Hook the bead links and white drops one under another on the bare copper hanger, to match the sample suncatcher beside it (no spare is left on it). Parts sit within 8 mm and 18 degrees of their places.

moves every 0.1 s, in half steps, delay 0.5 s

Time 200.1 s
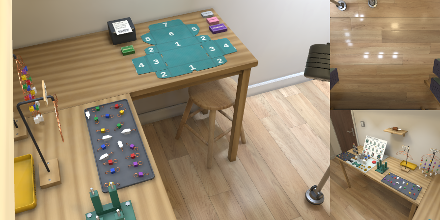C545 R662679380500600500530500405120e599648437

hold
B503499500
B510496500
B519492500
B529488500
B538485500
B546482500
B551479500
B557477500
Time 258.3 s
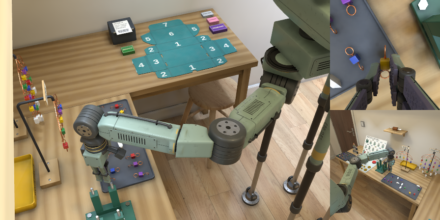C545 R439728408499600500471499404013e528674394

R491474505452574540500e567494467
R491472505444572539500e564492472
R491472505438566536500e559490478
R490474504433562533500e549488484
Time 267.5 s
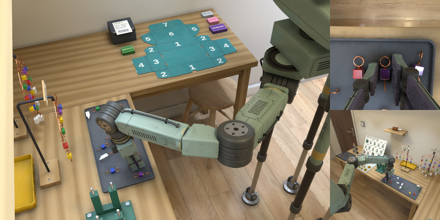C545 R462739428519598507532500405019e534672390

hold
R500498500
R499494499
R499482499
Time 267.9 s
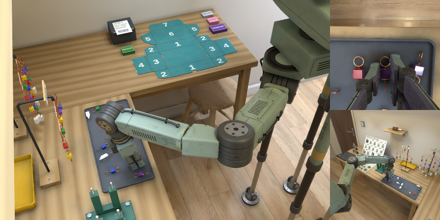C545 R462739428519598507532500405013e534673390

R496470498500500503500e503478503
R487458498497500511500
R475450496492502524500
R462448495487500542500
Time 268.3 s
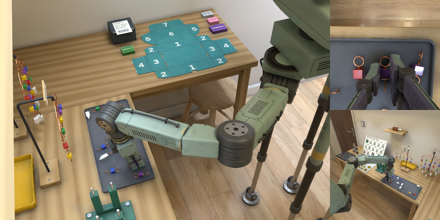C545 R462739428519598507532500405013e534672390

R451444494483500558500e551456485
R446444493478500567500e558458483
R444446493478500570500e552496476
R442446491478500573500e546516473
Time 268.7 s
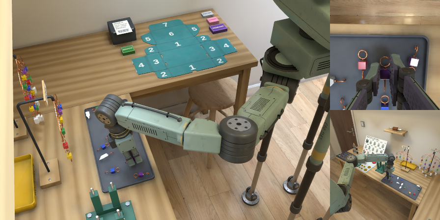C545 R459731427511599504531500405013e536667390

R441446490478500573500
R439446491477500574500
R441450493477500571500
R441454493478500570500
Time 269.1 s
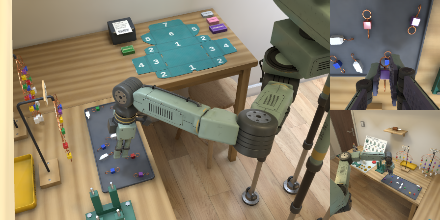C545 R449720426471595490531500405013e544660388

R442460491480500566500e489562488
R452470493484500550500
R463480493489500535500
R475490494494500520500
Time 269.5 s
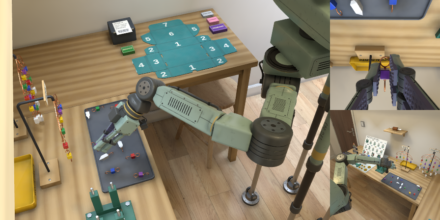C545 R437709424428565476531500405013e552663383

R487498495
R494500497
R496502498
hold
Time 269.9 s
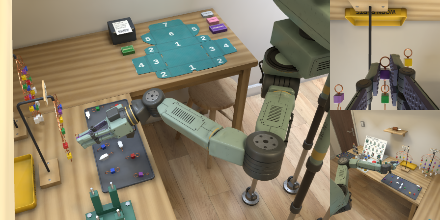C545 R426701422408527470531500405013e550674381

R499500499
hold
hold
R497498497
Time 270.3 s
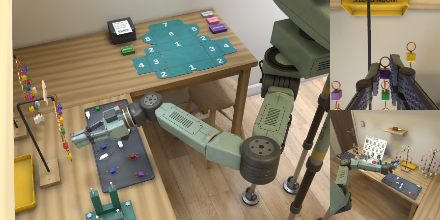C545 R423700421407521470531500405013e549679381

R493494496
R490492495
R487494495
R485496495
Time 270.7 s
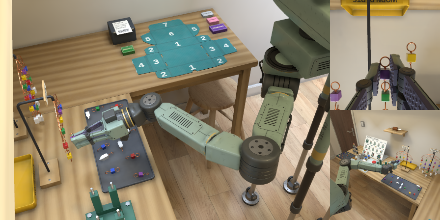C545 R423700421407521470531500405013e548679381

R486500497
R490504498e494498503
R492506497e494500503
R494508497e494506503
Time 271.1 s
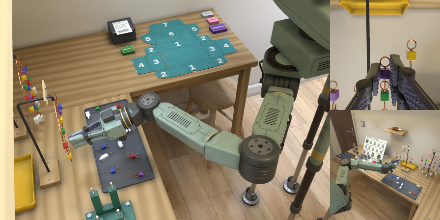C545 R421698420407521470531500405013e548678382

R497510500e496510501
R500508500e500502500
hold
hold
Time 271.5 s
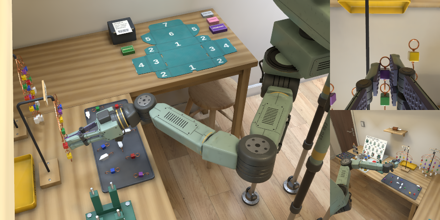C545 R418699420407521470531500405013e546678382

hold
R500500500501498501510
R500500500501498501506
R500500500500500500500
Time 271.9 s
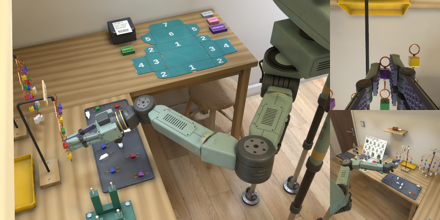C545 R418700419407521470531500405013e546679382

R500498500
hold
R501500501
R504500502
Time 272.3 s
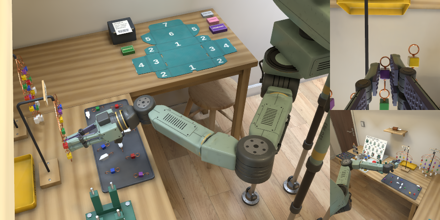C545 R418701419407521469532501405017e546679382

R513500505
R522502509502500496500
R528510518505500485500
R529520528509500469500e501448507
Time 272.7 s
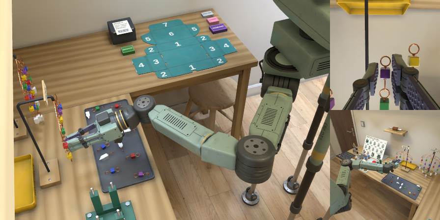C545 R418700419407521469531500405019e546679382

R527534538516500450500
R527542549522500433500
R521548552523500426500
R515550551525500424500
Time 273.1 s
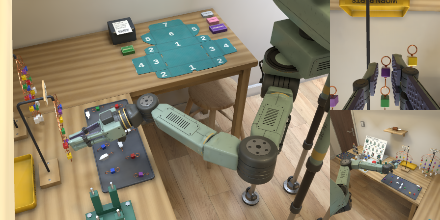C545 R421701421408523470531500405019e547679382

R513554551531494422500e418494556
R513556551533486425500e410512562
R513558554538474426500e405530571
R513558551537464432500e412542572
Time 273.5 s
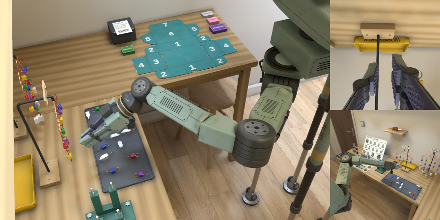C545 R427708430424560475531500405019e544667386

R511556544529458443500
R508548531517462459500
R505534517508476479500
R503524506502488493500
